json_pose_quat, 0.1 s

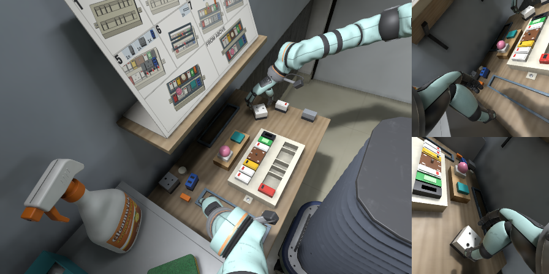R 506 -153 62, 0 0 -100, 75 67 0, 54, tips 13 6 104, 18 73 105, 4 72 106. L 404 294 121, 0 0 -100, -94 34 0, 50, tips 13 -8 104, 17 -71 106, 4 -71 105. Base. Camera 269 408 671, 43 -44 -79, -82 -56 -14
{"right": {"position": [0.506, -0.153, 0.062], "rotation": [0.001, 0.409, 0.913, -0.001], "gripper": 0.054, "thumb": [0.013, 0.006, 0.104], "index": [0.018, 0.073, 0.105], "middle": [0.004, 0.072, 0.106]}, "left": {"position": [0.404, 0.294, 0.121], "rotation": [0.001, 0.574, -0.819, 0.000], "gripper": 0.050, "thumb": [0.013, -0.008, 0.104], "index": [0.017, -0.071, 0.106], "middle": [0.004, -0.071, 0.105]}, "base": [0.000, 0.000, 0.000]}

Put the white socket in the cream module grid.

{"right": {"position": [0.506, -0.153, 0.055], "index": [0.018, 0.072, 0.105], "middle": [0.004, 0.073, 0.106]}, "left": {"position": [0.404, 0.293, 0.121], "index": [0.017, -0.070, 0.106]}}
